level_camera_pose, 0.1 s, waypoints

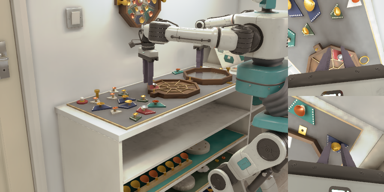R 347 514 2094, 0 100 0, 47 0 88, 34. L 18 482 1648, 0 100 0, -46 0 89, 35. Base. Camera 550, 0 32 95, 100 1 0
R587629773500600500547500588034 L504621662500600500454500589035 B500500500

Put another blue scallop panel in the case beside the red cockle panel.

R584621771500600500547500588029 L482621637500600500429500570045
